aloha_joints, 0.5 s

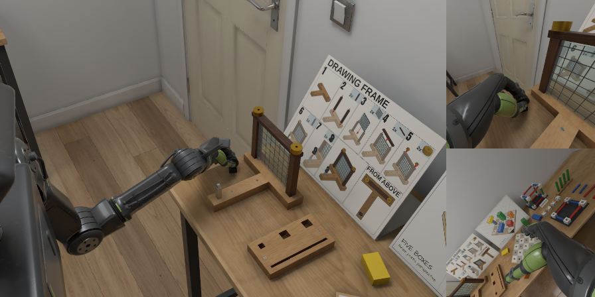R joints 9 72 9 130 -114 56 -69, 470 -268 349, 46 81 -37, 78 -57 -27, 96, tips 15 -12 123, 21 106 124, 4 106 125, -13 107 122, -28 104 102. L joints 13 12 13 91 -22 -58 83, 560 454 37, 62 0 -78, -17 -98 -13, 0, tips 15 -40 124, 23 -53 125, 7 -53 125, -10 -40 64, -21 -39 58. Torso joints 444. Base. Camera 199 -535 1052, 24 70 -68, 94 -33 -1
[0.227, 0.214, 0.219, 1.581, -0.391, -1.004, 1.457, 0.00, 0.015, -0.040, 0.124, 0.023, -0.053, 0.125, 0.007, -0.053, 0.125, -0.010, -0.040, 0.064, -0.021, -0.039, 0.058, 0.155, 1.258, 0.158, 2.276, -1.990, 0.969, -1.198, 1.00, 0.015, -0.012, 0.123, 0.021, 0.106, 0.124, 0.004, 0.106, 0.125, -0.013, 0.107, 0.122, -0.028, 0.104, 0.102, 0.444, 0.000, 0.000, 0.000]

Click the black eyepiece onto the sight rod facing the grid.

[0.247, 0.223, 0.225, 1.651, -0.361, -1.084, 1.408, 0.00, 0.016, -0.050, 0.120, 0.022, -0.047, 0.123, 0.005, -0.047, 0.122, -0.009, -0.040, 0.059, -0.021, -0.040, 0.054, 0.154, 1.257, 0.159, 2.277, -1.990, 0.970, -1.197, 1.00, 0.015, -0.012, 0.123, 0.021, 0.106, 0.124, 0.004, 0.106, 0.125, -0.013, 0.107, 0.122, -0.028, 0.104, 0.102, 0.444, 0.000, 0.000, 0.000]
